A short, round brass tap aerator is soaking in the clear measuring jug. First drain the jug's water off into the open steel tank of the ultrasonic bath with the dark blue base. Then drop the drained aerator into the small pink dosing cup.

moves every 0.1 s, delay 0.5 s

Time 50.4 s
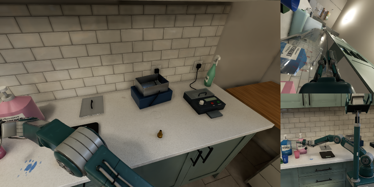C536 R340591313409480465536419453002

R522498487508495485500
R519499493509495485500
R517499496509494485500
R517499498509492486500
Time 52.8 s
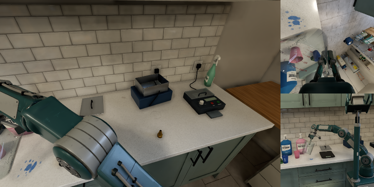C536 R381592298475584452526458413002

R514504502515489498500
R514506502514488498500
R513507502513488499500
R514511502513487500500
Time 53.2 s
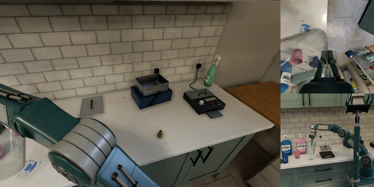C536 R387594300488594468538474411002

R514516502513487501500
R513524501509490501500
R511530501505493501500
R507528501
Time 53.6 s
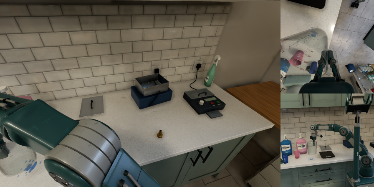C536 R392597301495599487552492415002

R504520500501499500500
R502514499
R501509499
R501503499
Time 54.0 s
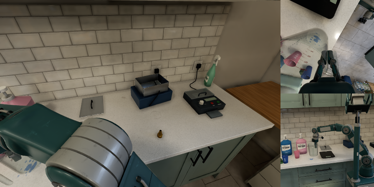C536 R397605302495600503567506426002

hold
hold
hold
R501499500
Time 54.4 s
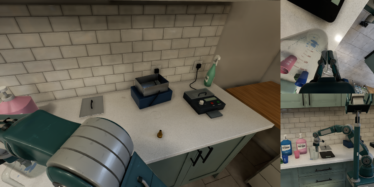C536 R398616303495600505569507428002

hold
hold
hold
R501500500500500500534
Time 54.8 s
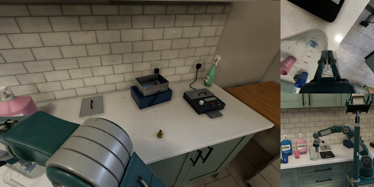C536 R398617303495600505569507428002

hold
hold
hold
hold
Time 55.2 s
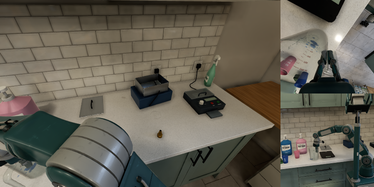C536 R398617303495600505569507428002

hold
R501494499
R502488499
R502477498
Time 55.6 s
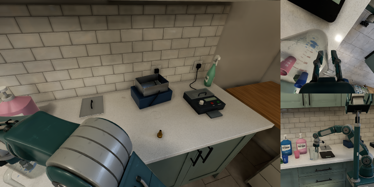C536 R398618303495600505569507428029

R503466497
R506457496
R512453495
R518455494
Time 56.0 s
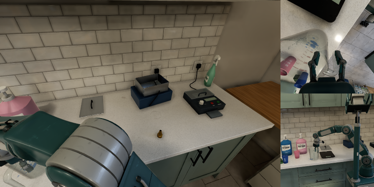C536 R398617303495600505569507428040

R523461493
R522470493
R517479495
R510488497
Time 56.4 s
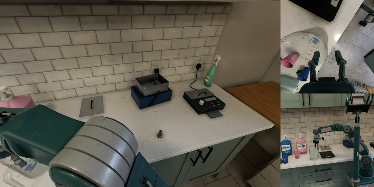C536 R399604302495600505569507428040

hold
hold
hold
hold
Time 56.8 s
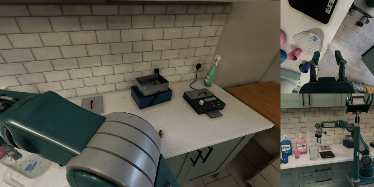C536 R408588299494600505569508428040

hold
hold
hold
hold
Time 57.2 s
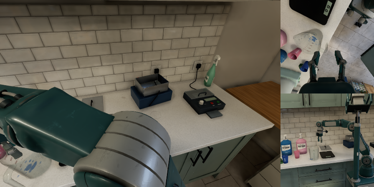C536 R410585299495600505569507428040

hold
hold
hold
hold
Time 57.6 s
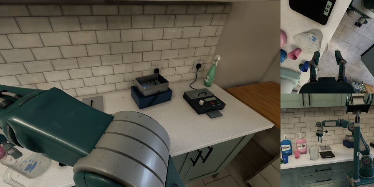C536 R410585299495600505569507428040

hold
hold
hold
hold
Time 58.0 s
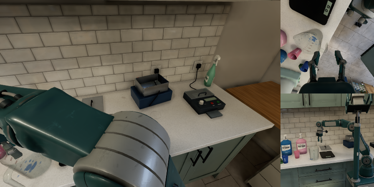C536 R410585299495600505569507428040

hold
hold
hold
hold
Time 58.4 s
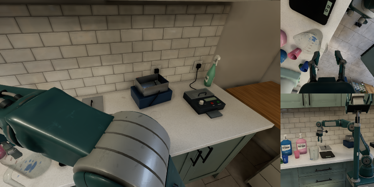C536 R410585299495600505569507428040

done
